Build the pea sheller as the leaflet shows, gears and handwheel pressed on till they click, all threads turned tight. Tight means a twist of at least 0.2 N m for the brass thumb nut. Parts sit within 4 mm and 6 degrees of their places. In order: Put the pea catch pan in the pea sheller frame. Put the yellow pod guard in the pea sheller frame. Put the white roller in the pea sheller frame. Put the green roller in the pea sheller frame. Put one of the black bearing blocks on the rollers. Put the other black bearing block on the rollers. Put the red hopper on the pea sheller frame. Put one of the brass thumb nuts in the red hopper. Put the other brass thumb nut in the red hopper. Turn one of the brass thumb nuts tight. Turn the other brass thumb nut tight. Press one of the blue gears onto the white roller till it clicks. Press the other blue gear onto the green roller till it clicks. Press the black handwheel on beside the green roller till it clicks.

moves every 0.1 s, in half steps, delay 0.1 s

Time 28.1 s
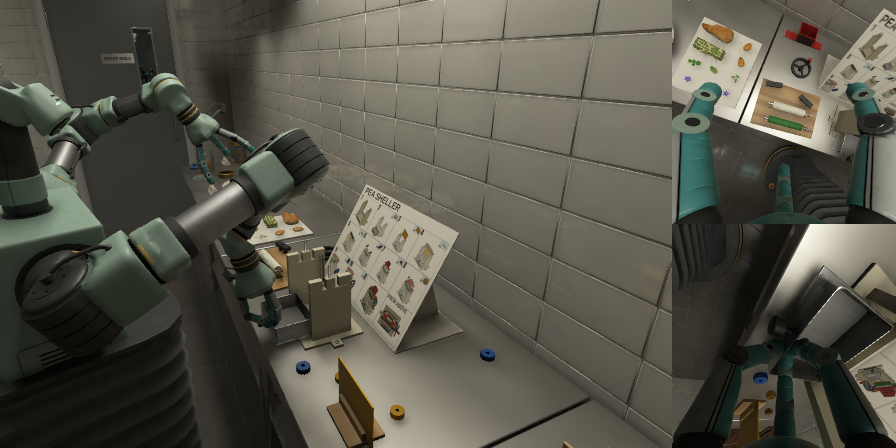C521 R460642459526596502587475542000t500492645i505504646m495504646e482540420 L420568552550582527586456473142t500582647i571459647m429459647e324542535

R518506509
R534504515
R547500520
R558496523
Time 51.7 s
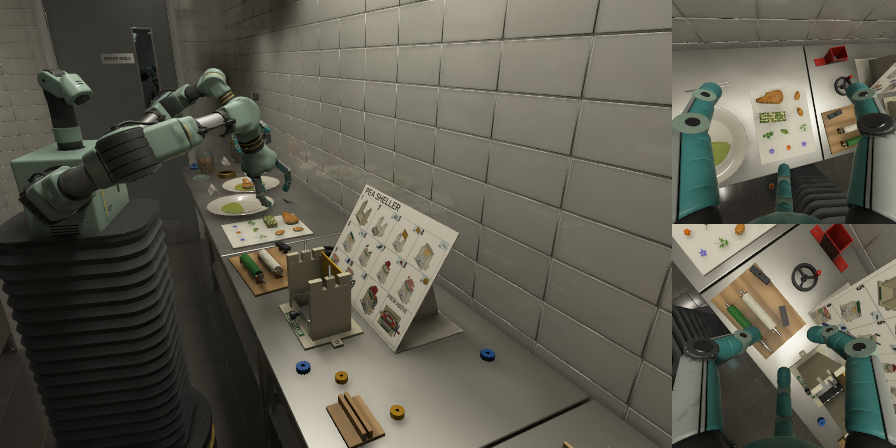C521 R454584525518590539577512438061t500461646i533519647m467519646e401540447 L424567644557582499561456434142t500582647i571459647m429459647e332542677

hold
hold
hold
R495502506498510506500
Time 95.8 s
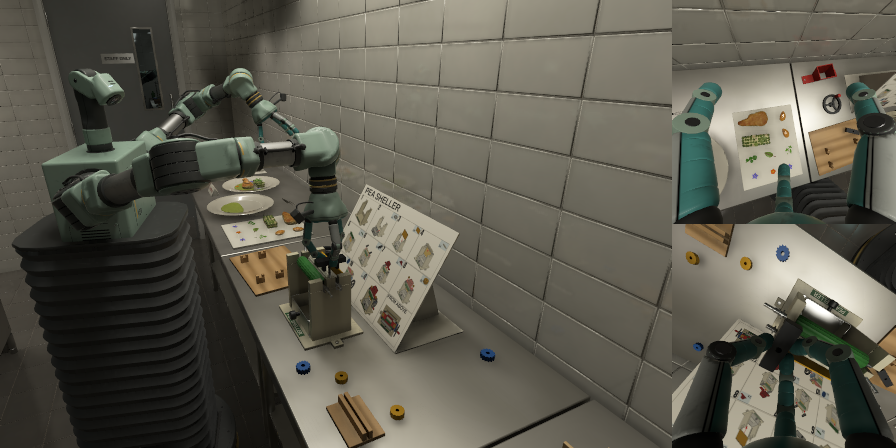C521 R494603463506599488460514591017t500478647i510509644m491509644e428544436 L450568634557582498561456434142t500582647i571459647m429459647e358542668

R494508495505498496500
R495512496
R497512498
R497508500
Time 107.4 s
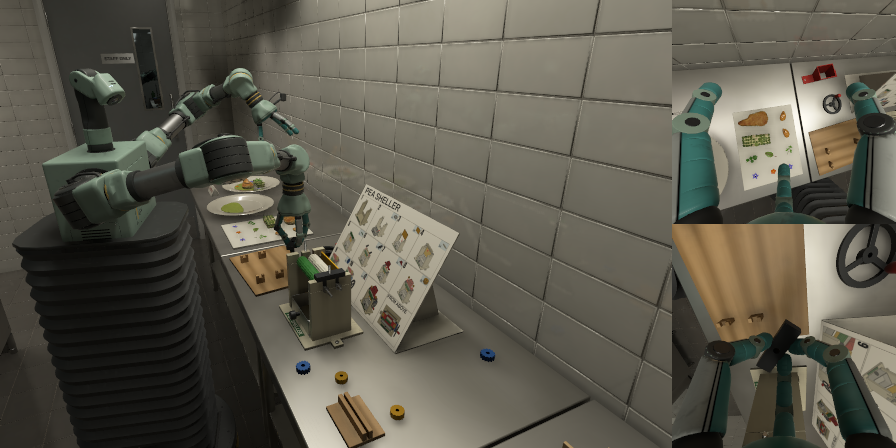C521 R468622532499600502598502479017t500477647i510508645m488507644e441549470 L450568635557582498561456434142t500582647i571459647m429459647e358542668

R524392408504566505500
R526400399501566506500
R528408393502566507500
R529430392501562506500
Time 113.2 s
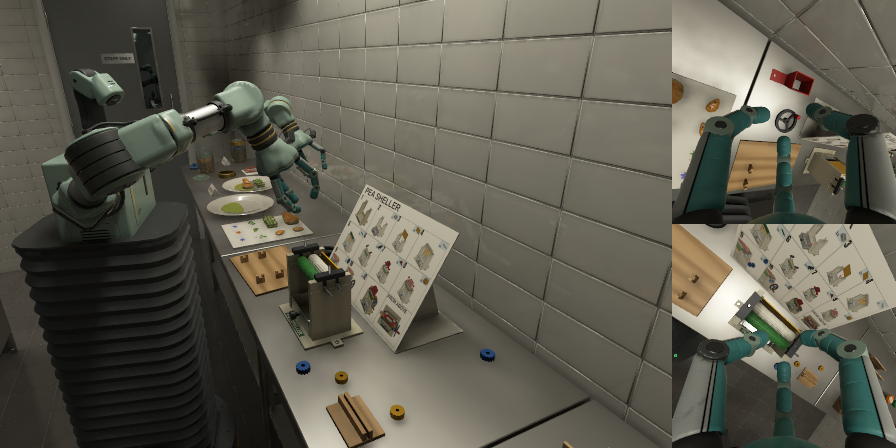C521 R479573476545587519561486422042t500471647i525515647m475514646e406537414 L479593612548586484587450495041t500535647i522487647m478487647e389551655

R495498484 L540554470478476509500t500496498i493504497m507504497
L540554470480476510500t500487494i480512489m521512489
L540554470479476512500t500499500i498501500m502501500
L538554469479476512500t500488496i489507494m511507494
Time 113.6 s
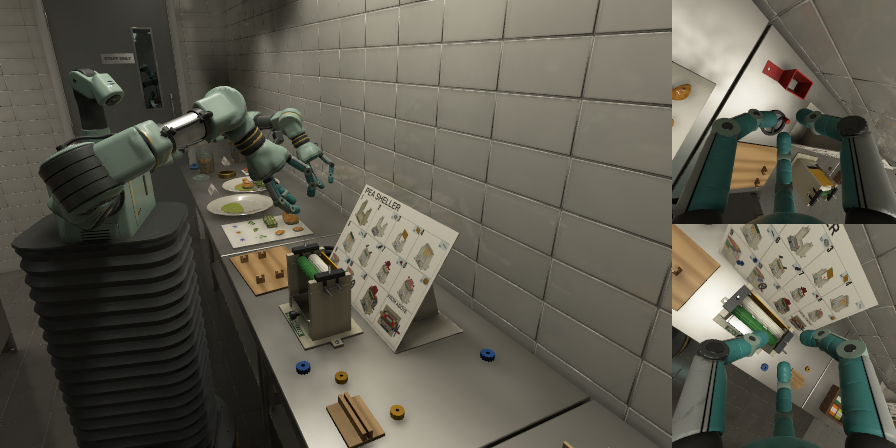C521 R478572472553582521562480424042t500471647i525515647m475514646e401541409 L487603606546587480589456515017t500522644i512493643m488493643e397557651

L537552468479476512500t500504503i511494505m490494505
L536552469480476510500t500499501i501499501m499500501
L534552471482476511500t500505504i510494505m490494505
L535552474482478511500t500502502i506496503
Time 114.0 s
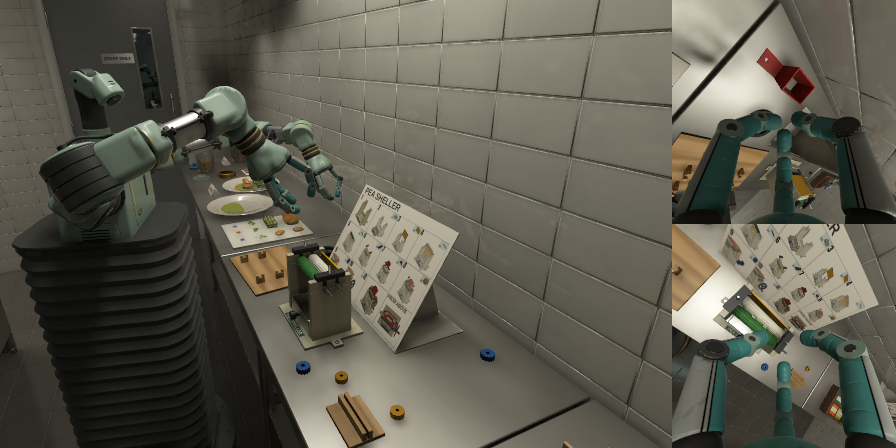C521 R478572472553582521562480424042t500471647i525515647m475514646e401541409 L494613600543587475588466533015t500519645i512493644m488493644e405564644

L532546474484480511500
L528542476486482509500
L523536480487484508500
L520532483490484507500
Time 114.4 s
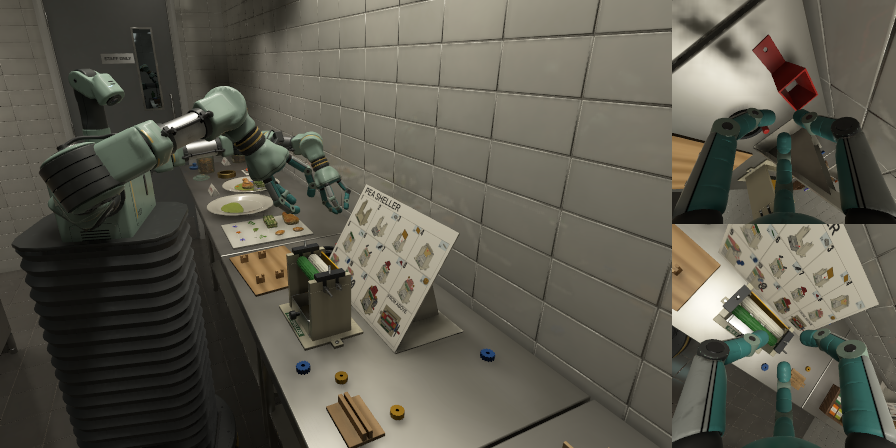C521 R478572472553582521562480424042t500471647i525515647m475514646e401541409 L501622595540587471585476547025t500521647i517490647m482490647e410570637

L518526486491486506500
L512522487492490507500
L509516492494492505500
L505510494
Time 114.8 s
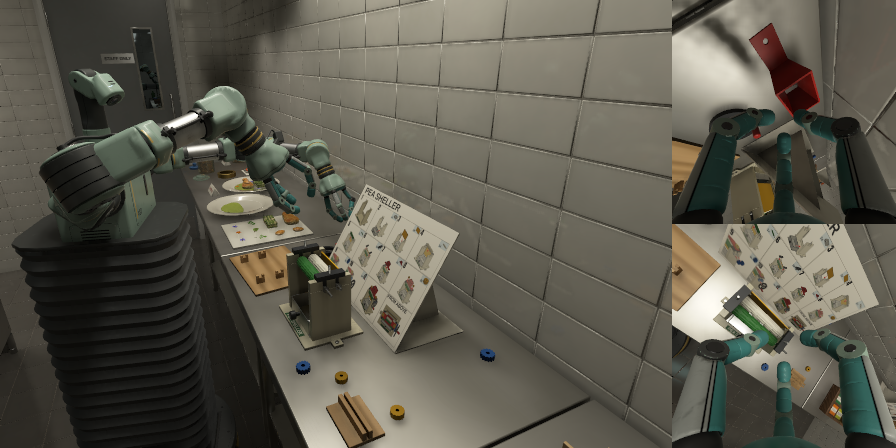C521 R478572472553582521562480424042t500471647i525515647m475514646e401541409 L505628592539587469582483555025t500521647i518490647m482490647e414574632

L501504498497496500500
hold
L496498502
hold
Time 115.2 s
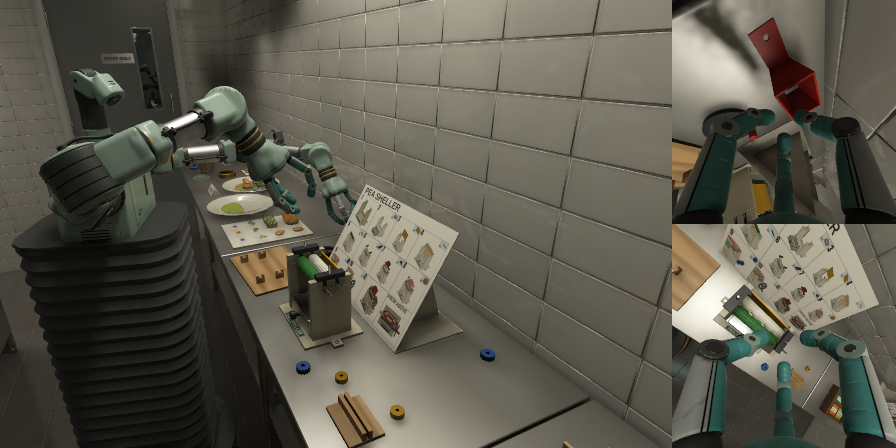C521 R478572472553582521562480424042t500471647i525515647m475514646e401541409 L506629591538587468580486558025t500521647i518490647m482490647e415576630

hold
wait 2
R496496505
L496496502
hold
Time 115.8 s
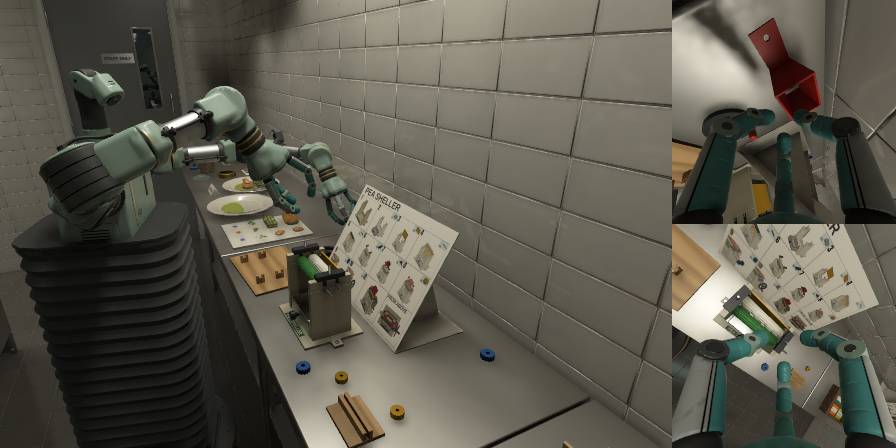C521 R478572472553582521562480424042t500471647i525515647m475514646e401541409 L506630591538587468580486558025t500521647i518490647m482490647e415576631

hold
hold
L499504502
L501510498
L505522494
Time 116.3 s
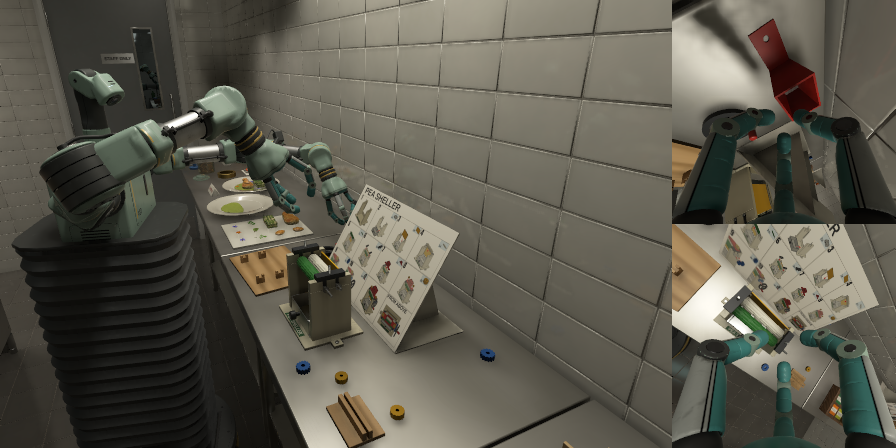C521 R478572472553582521562480424042t500471647i525515647m475514646e401541409 L506630592538587468580485558025t500521647i518490647m482490647e415576631

L507528488
L510534487
L508532489
L510530490
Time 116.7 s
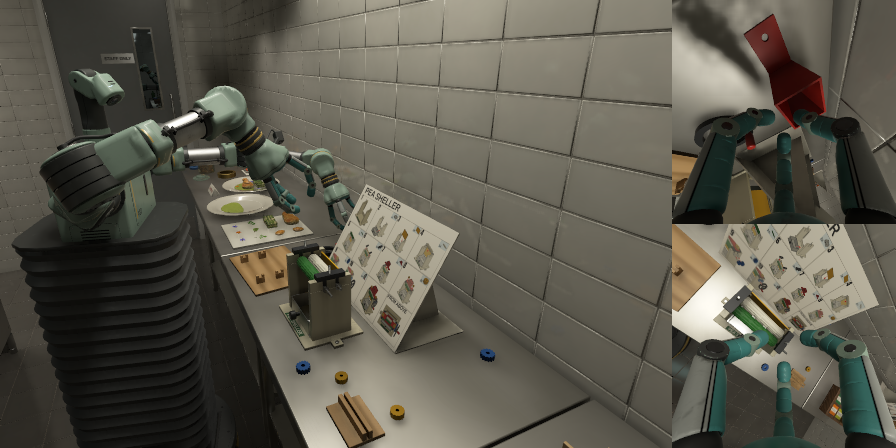C521 R478572472553582521562480424042t500471647i525515647m475514646e401541409 L508636589538587468580486558025t500521647i518490647m482490647e417580626

L507526490
L506522492
L504512495
L501504498
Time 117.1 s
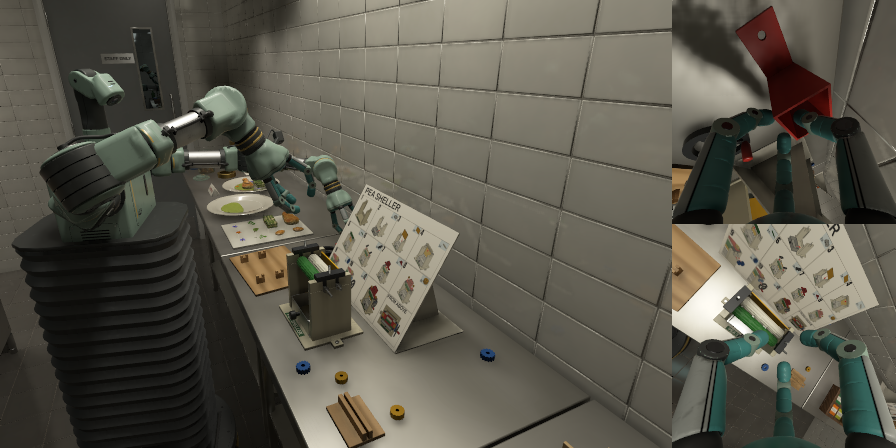C521 R478572472553582521562480424042t500471647i525515647m475514646e401541409 L510640588538587468580486558025t500521647i518490647m482490647e418582623

L497500500
hold
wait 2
Lt500495500i496502500m504502500
Lt500494500i495503500
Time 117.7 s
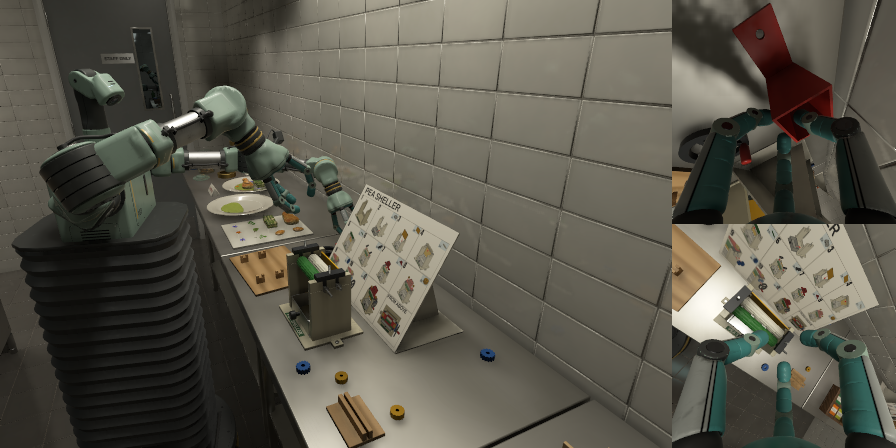C521 R478572472553582521562480424042t500471647i525515647m475514646e401541409 L510641588538587468580486558025t500521647i518490647m482490647e419583622

Lt500494500i495503500m505503500
Lt500494500i495503500m505503500
Lt500494500i495503500m505503500
Lt500494500i495503500m505503500
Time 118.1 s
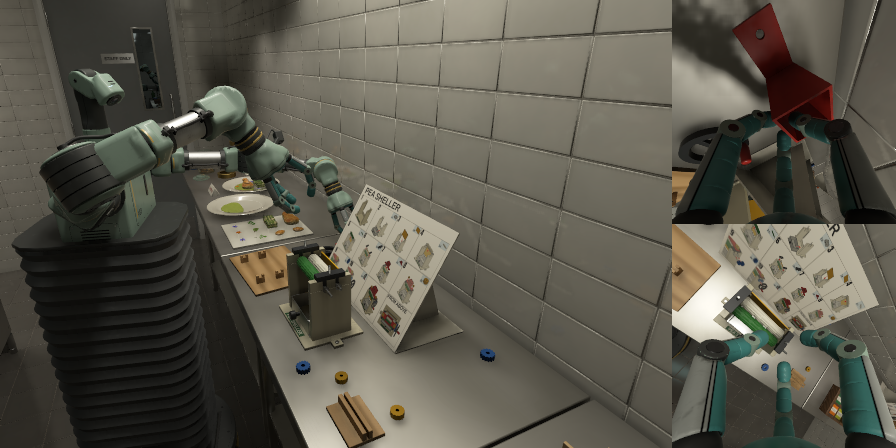C521 R478572472553582521562480424042t500471647i525515647m475514646e401541409 L510641588538587468580486558013t500514647i512493647m487492647e419583622

Lt500498500i495503500m505503500
Lt500500499i495503499m506504499
Li499501499m506504499
Lt500489495i490506494m510506494
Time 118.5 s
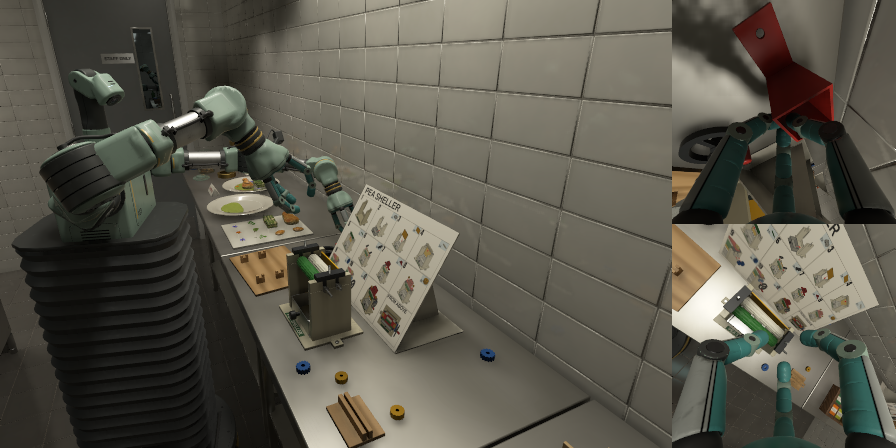C521 R478572472553582521562480424042t500471647i525515647m475514646e401541409 L510641588538587468580486558004t500512648i508495648m491494648e419583622

Lt500480490i481511486m517511486
Lt500475486i474515479m524515480
Lt500478486m523516480
L496492502t500479487i476516480
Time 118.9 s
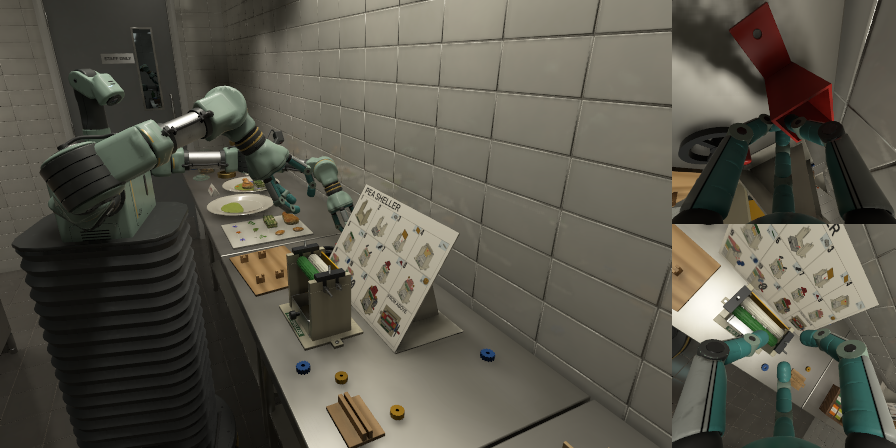C521 R478572472553582521562480424042t500471647i525515647m475514646e401541409 L510641588538587468580486558000t500508646i505496646m495495646e419583622

L496486502m524516480
L496474502
L494464501
L496460502
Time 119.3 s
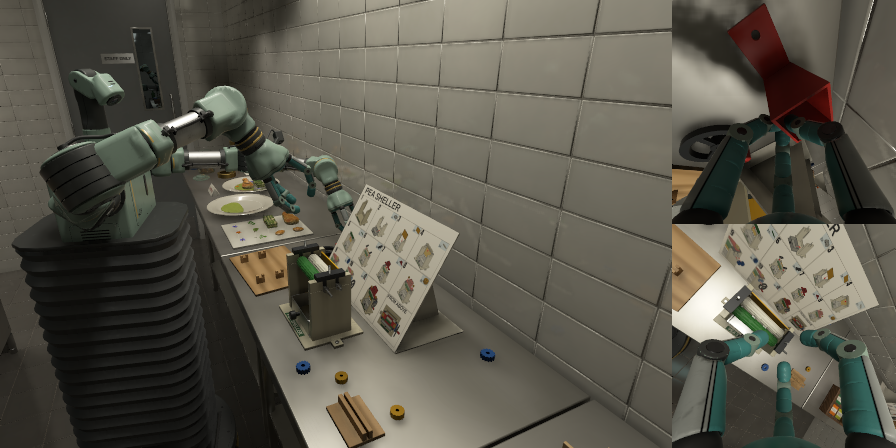C521 R478572472553582521562480424042t500471647i525515647m475514646e401541409 L510640588538587468580486558000t500508646i505496646m495495646e419582623

L496464502
L496476502
hold
Li477517479
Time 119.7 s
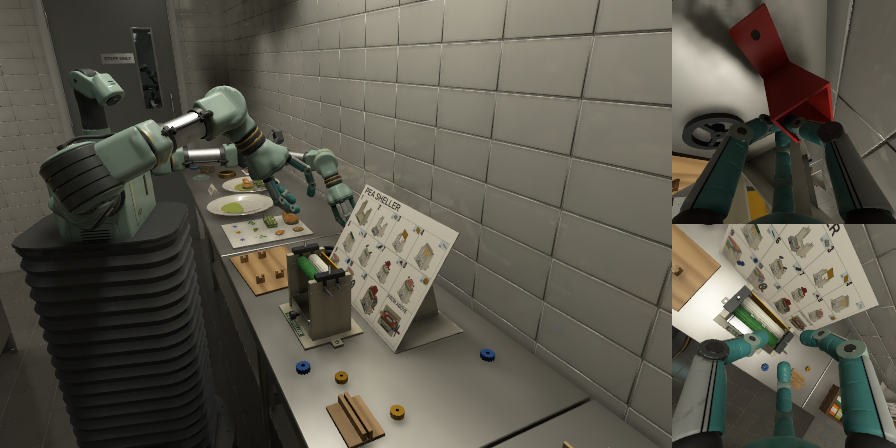C521 R478572472553582521562480424042t500471647i525515647m475514646e401541409 L510634588538587468580486558000t500508646i505496646m495495646e419579623

hold
hold
L486482502
L476464505
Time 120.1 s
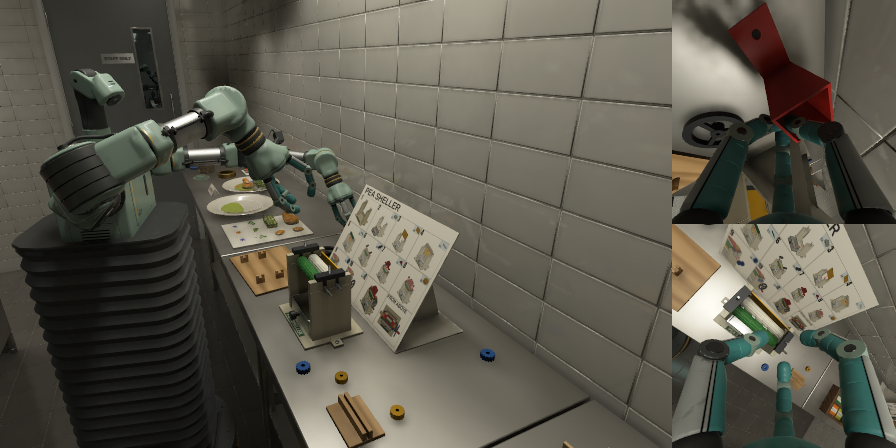C521 R478572472553582521562480424042t500471647i525515647m475514646e401541409 L510634588538587468580486558000t500508646i505496646m495495646e419578623

L460432507501500498500
L443410510
L426390512502502497500
L414384515e452422567
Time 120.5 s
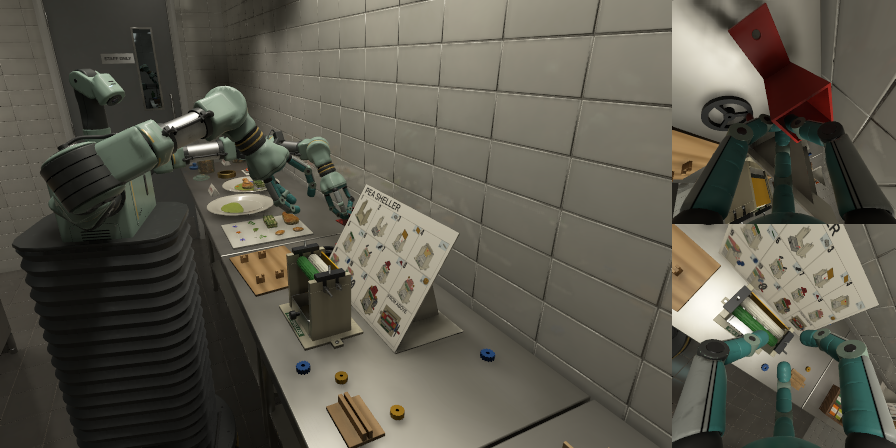C521 R478572472553582521562480424042t500471647i525515647m475514646e401541409 L504622589539587469580485558000t500508646i505496646m495495646e415572630

L408384516504500498500e445422564
L405386516
L401390515503500500500i477518480
L397392517501500498500
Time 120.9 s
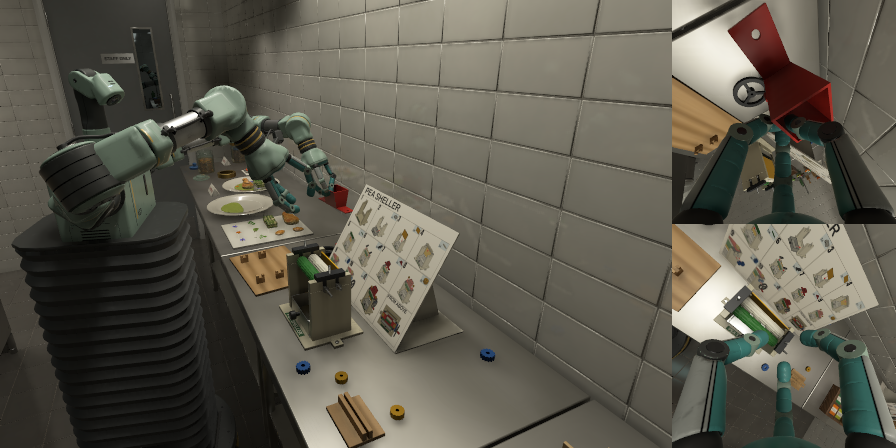C521 R478572472553582521562480424042t500471647i525515647m475514646e401541409 L488602591540587471580482557000t500508646i505496646m495495646e405559643

L394396518501502498500
L391402518503502500500
L391412518503502500500
L392424517503500500500
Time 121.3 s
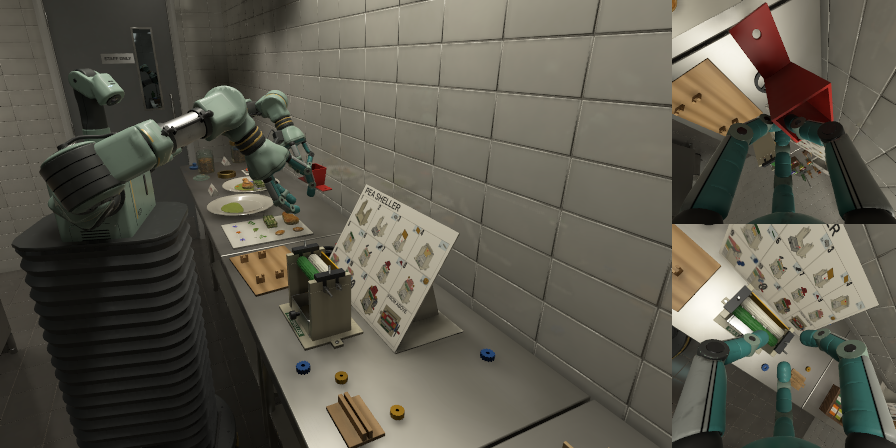C521 R478572472553582521562480424042t500471647i525515647m475514646e401541409 L470585594541587472580480557000t500508646i505496646m495495646e392549652

R497498500 L402442517501500498500
L418458513501500498500
L440476510
L461486506
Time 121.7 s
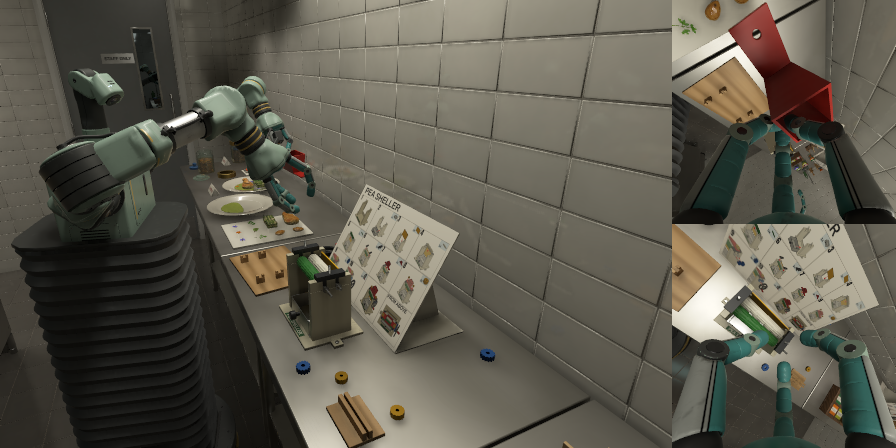C521 R478572472553582521562480424042t500471647i525515647m475514646e401541409 L452575597543586473580478557000t500508646i505496646m495495646e379544660

L479494504i477519479
hold
hold
hold
hold
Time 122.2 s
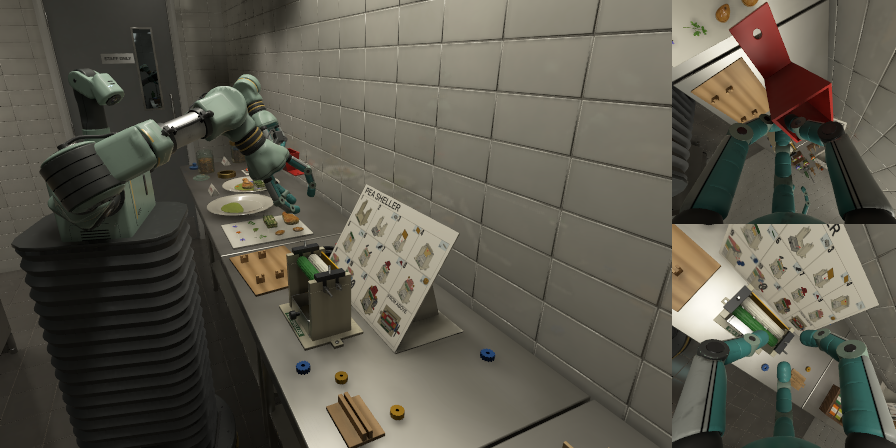C521 R478572472553582521562480424042t500471647i525515647m475514646e401541409 L450574597542587473580479557000t500508646i505496646m495495646e377544661

hold
B500496500
B501488500
B502479500
B503471500
B504463500
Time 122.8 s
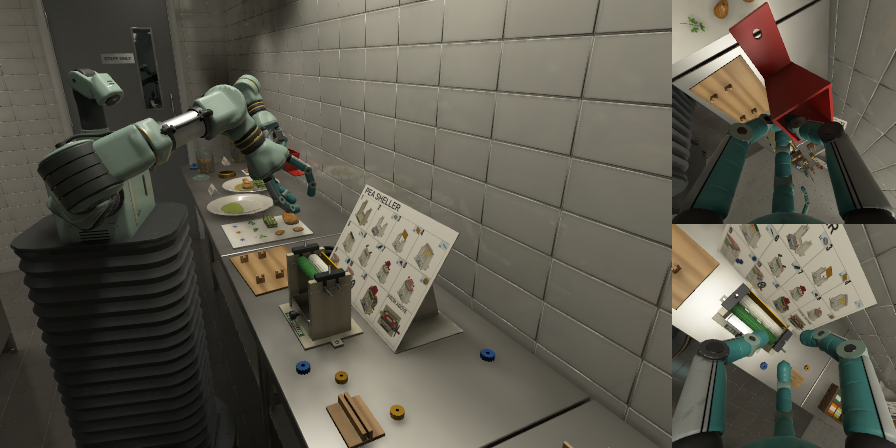C521 R479571470553582520562479424042t500471647i525515647m475514646e402541405 L451574595542586472580479557000t500508646i505496646m495495646e378544656

B504456500
R498498496501500498500 B505450500
B505444500
Lt499480488i478520479 B506440500
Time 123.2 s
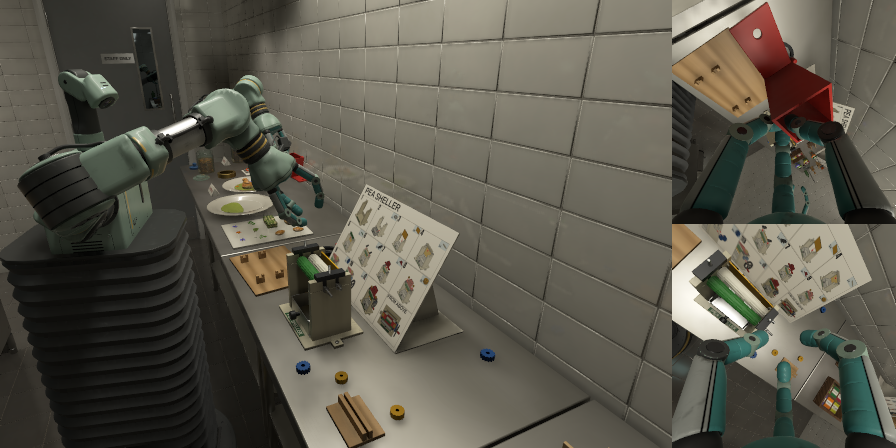C521 R484572451553582521562480424042t500471647i525515647m475514646e407541388 L456574576542587473580479557000t500508646i505496646m495495646e383543639

B506436500
B507434500
B507432500
B507431500
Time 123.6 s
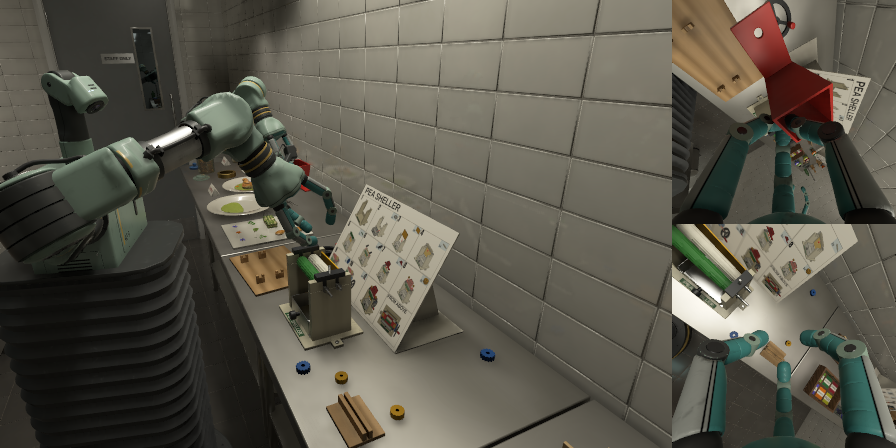C521 R491572426553582521562479424042t500471647i525515647m475514646e414541362 L463574551542586473580479557000t500509647i506497646m495495646e390544614

B506432499
B506434499
B506438500
B506441500
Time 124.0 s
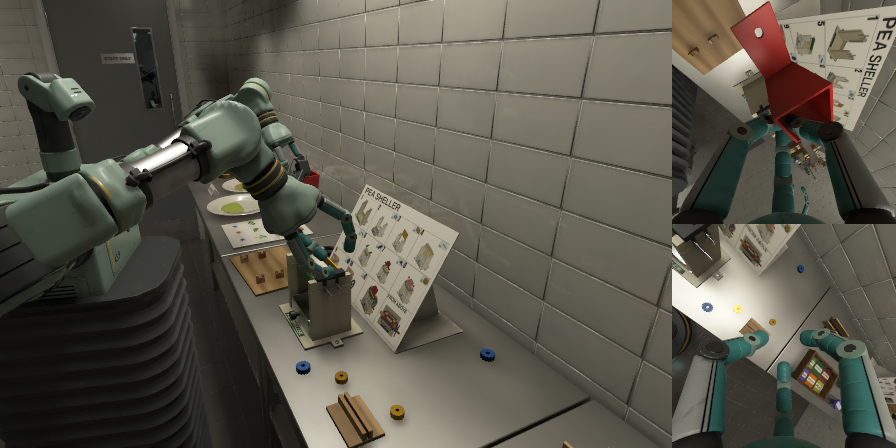C521 R498572397553582521561480424042t500471647i525515647m475514646e421541335 L471574522542587473580479556000t500509647i506497646m495495646e398544586

B505447500
L496498505500500500500 B504452500
L496498505 B504459500
B503466500
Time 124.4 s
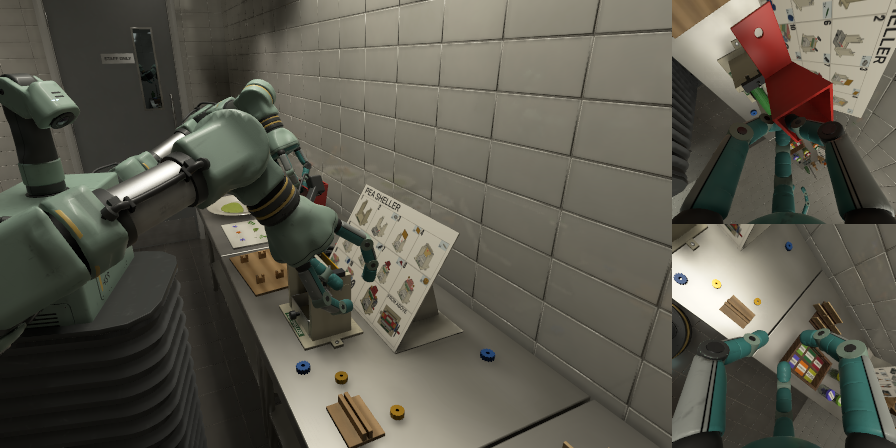C521 R505572375553582521561480424042t500471647i525515647m475514646e427541313 L477574500542587473580479556000t500509647i506497646m495495646e404544564

B502475500
B501483500
B501492500
hold
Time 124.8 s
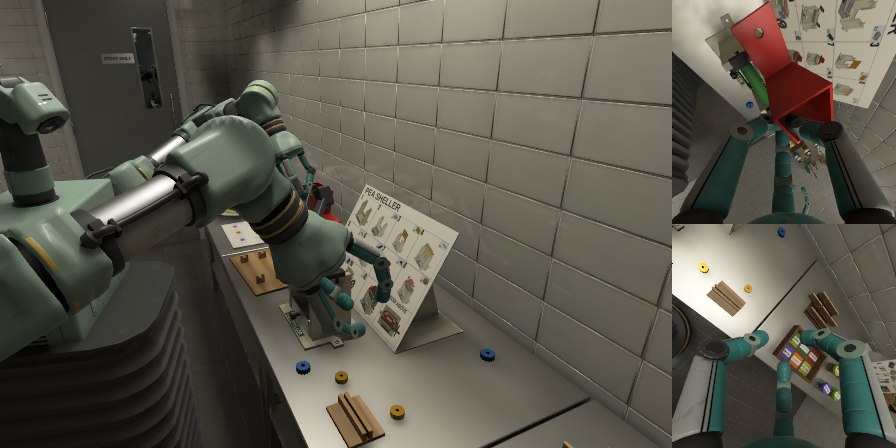C521 R507572363553582521561480424042t500471647i525515647m475514646e431541301 L480574488542587473580479556000t500509647i506497646m495495646e407544553

hold
hold
hold
hold
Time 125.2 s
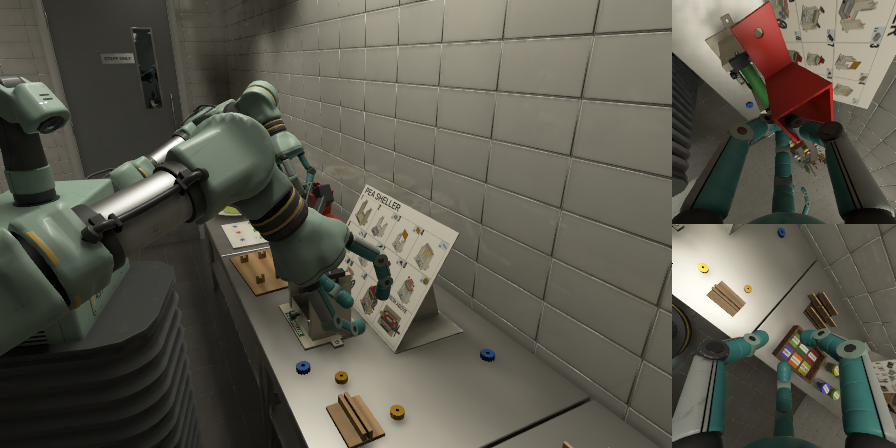C521 R507572365553582521562479424042t500471647i525515647m475514646e431541301 L479574490542587473580479557000t500509647i506497646m495495646e407544553

R498498496 L497500480500502500500
L497508468499506502500
L497532450496510502500
L498556443496512502500
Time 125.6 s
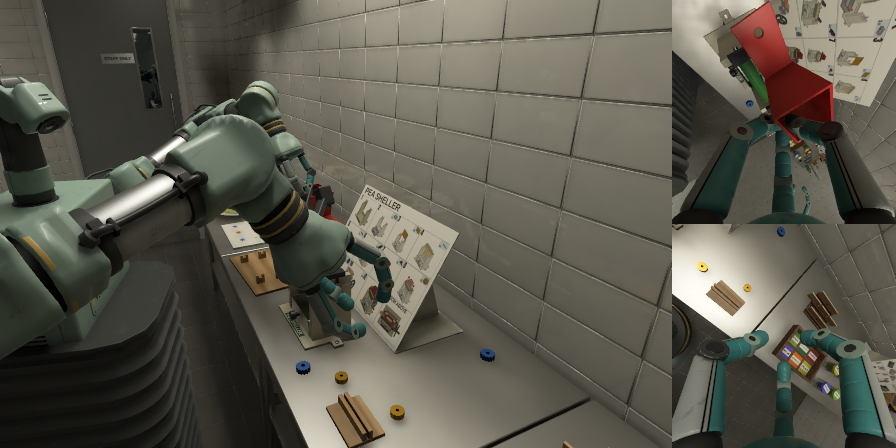C521 R507572364553582521561480424042t500471647i525515647m475514646e431541301 L480575487541587472581479555000t500509647i506497646m495495646e408543552

L498574446496514502500
L497572458496512502500t499479487i478521479m523515480
L496556472497510500500
L495538486
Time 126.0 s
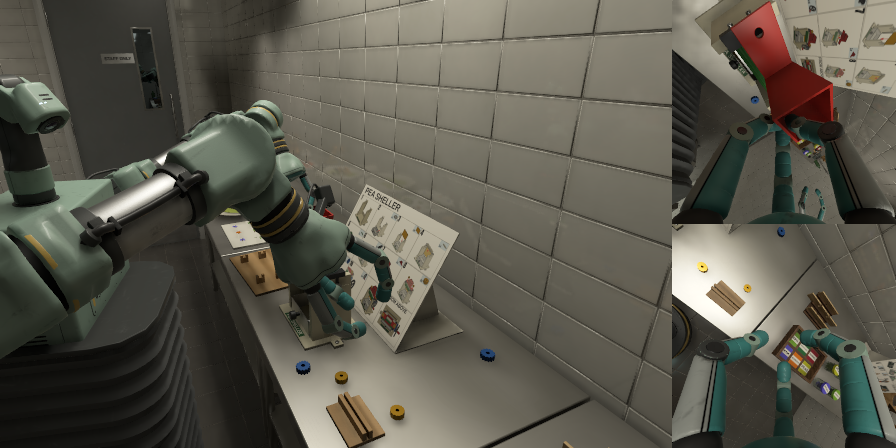C521 R508572364553582521561479424042t500471647i525515647m475514646e431541301 L480586477538587467585482550000t500509647i506497646m495495646e414549550

L496518495498504499500
hold
hold
hold
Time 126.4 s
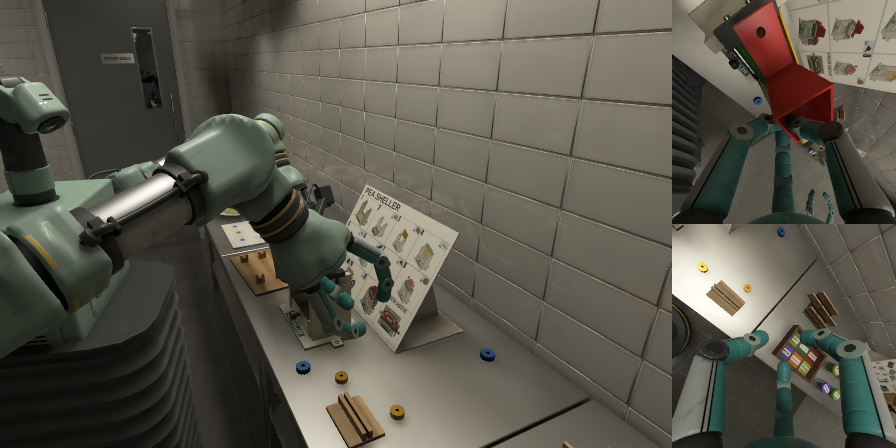C521 R507572364553582521561479424042t500471647i525515647m475514646e431541301 L480591475537586465586482547000t500509647i506497646m495495646e415552551

L497498500499498502500
L496498502499496502500
L496502502497494500500
L496504502497494500500
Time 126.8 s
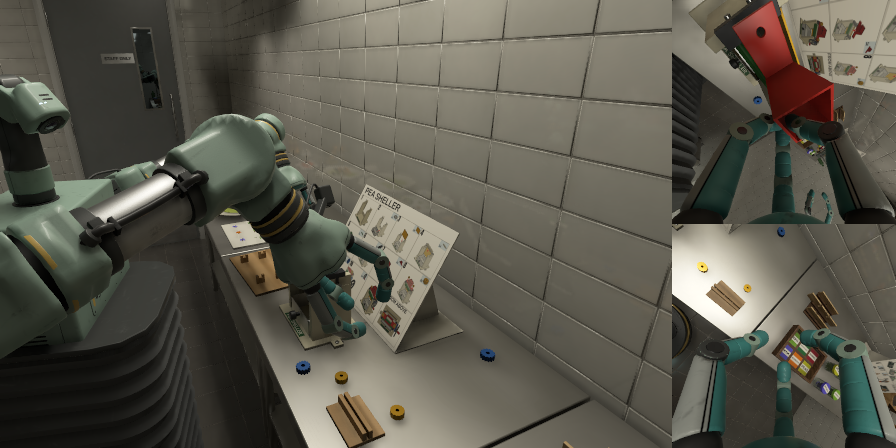C521 R507572364553582521561479424042t500471647i525515647m475514646e431541301 L480592475537586465586483548000t500509647i506497646m495495646e415552551

L496510502t499479487
L496514502
L497516500t499479487
L497512500t499479487
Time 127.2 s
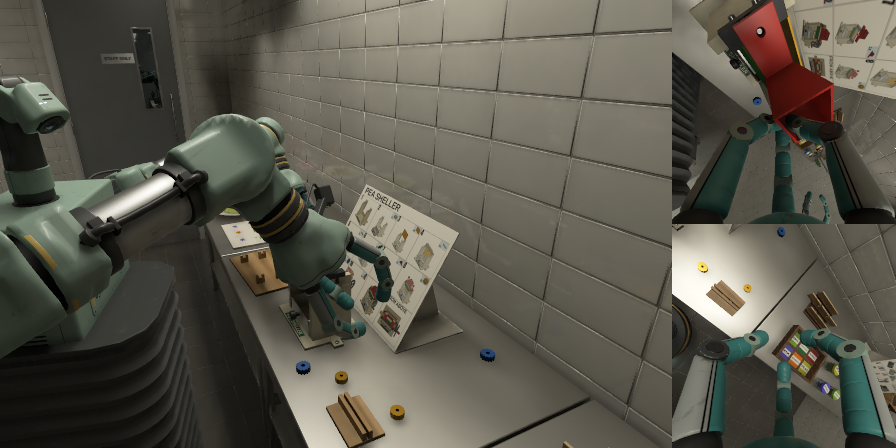C521 R507572364553582521561479424042t500471647i525515647m475514646e431541301 L479594476537586465585484550000t500509647i506497646m495496646e415553551

L497506500t499479487
Lt499479487i479521479
Lt499479487
Lt499479487
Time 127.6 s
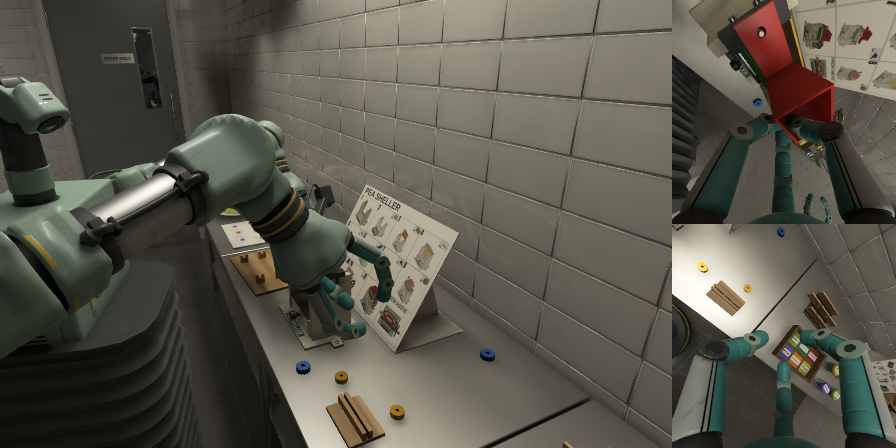C521 R507572364553582521561479424042t500471647i525515647m475514646e431541301 L479595475537586465585484550000t500509647i506497646m495496646e415555552

Lt499479487
L497498500t499479487
L497504500t499479487
L497508500t499479487
L497512500t499479487
L497512500t499479487
L497508500t499479487
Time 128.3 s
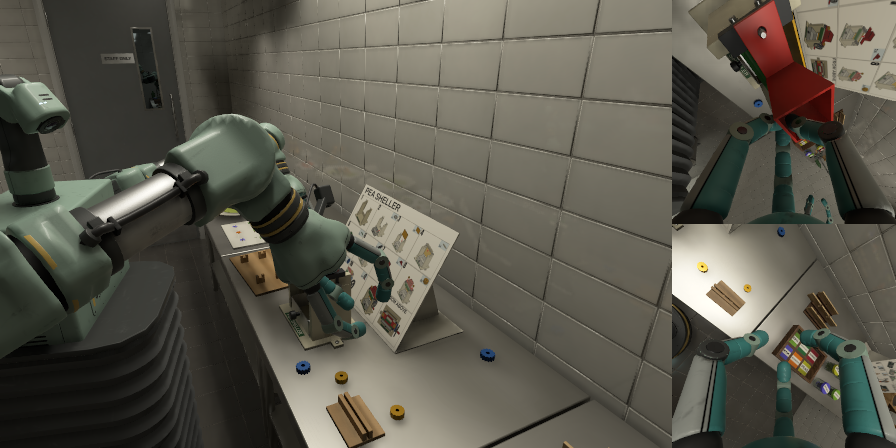C521 R507572364553582521561479424042t500471647i525515647m475514646e431541301 L479597475537586465585484550000t500509647i506497646m495496646e415555552

Lt499479487
Lt499479487
Lt499479487
Lt499479487
R498500503t500501500i499499500 Lt499484491i483516485m518511486
R505508514498498503500t500505499i494497498m504498499 Lt500494497i494506496m506504496
